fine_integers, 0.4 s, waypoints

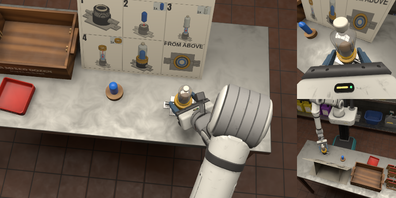R 593 -49 52, 70 36 -62, 45 -89 0, 68. Camera 139 58 1192, 37 0 -93, 2 -100 0
59329,-4916,5223,-25852,-6149,-12484,6833

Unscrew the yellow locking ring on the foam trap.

59450,-5097,5222,-28909,2100,-13901,6832
